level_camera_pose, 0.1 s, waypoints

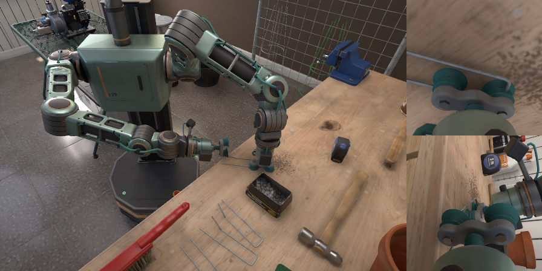R 79 576 543, 98 17 8, 17 -98 2, 40. L 180 624 491, -2 99 -17, 99 -1 -16, 40. Camera 614, 0 69 72, 100 0 0
R520644386598517508517402502040 L545656373498599483599499484040

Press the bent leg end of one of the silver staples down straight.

R519648385599514508514401501040 L544661373497599484599500483040
